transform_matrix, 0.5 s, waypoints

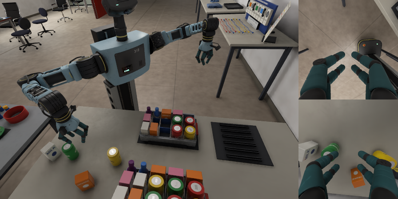R 265 -439 141, 1 2 -100, 62 79 2, 45, tips 18 -30 131, 19 31 131, -19 31 131, -19 -30 131. L 332 401 230, 0 0 -100, -10 -100 0, 14, tips 18 15 131, 19 -15 131, -19 -16 131, -19 15 131. Base. Camera 810 -420 703, -60 45 -66, 64 76 -6
right matrix: -0.785 0.619 0.009 0.265 0.619 0.785 0.017 -0.439 0.003 0.019 -1.000 0.141; gripper: 0.045; thumb: 0.018 -0.030 0.131; index: 0.019 0.031 0.131; middle: -0.019 0.031 0.131; ring: -0.019 -0.030 0.131
left matrix: 0.995 -0.098 -0.003 0.332 -0.098 -0.995 0.000 0.401 -0.003 0.000 -1.000 0.230; gripper: 0.014; thumb: 0.018 0.015 0.131; index: 0.019 -0.015 0.131; middle: -0.019 -0.016 0.131; ring: -0.019 0.015 0.131
base: 0.000 0.000 0.000

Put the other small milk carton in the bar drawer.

right matrix: -0.401 0.916 0.004 0.162 0.916 0.401 0.002 -0.576 0.001 0.005 -1.000 0.125; thumb: 0.018 -0.031 0.131; ring: -0.019 -0.031 0.131
left matrix: 0.995 -0.098 -0.002 0.331 -0.098 -0.995 0.001 0.401 -0.002 0.000 -1.000 0.230; middle: -0.019 -0.015 0.131
